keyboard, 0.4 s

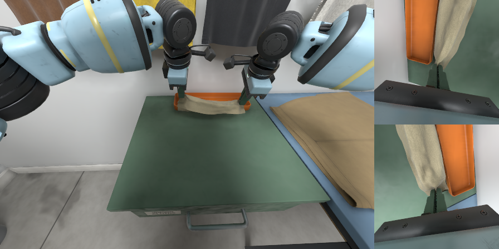R 199 255 376, 2 96 28, 6 -28 96, 3. L -20 234 390, 3 96 29, -7 29 -96, 2. Base. Head 0 45. Camera 1154, 0 71 71, 100 0 0

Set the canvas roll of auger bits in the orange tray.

R> d3 r2 w40 i5 q2 x3 L> d4 r2 w29 i5 q2 x2
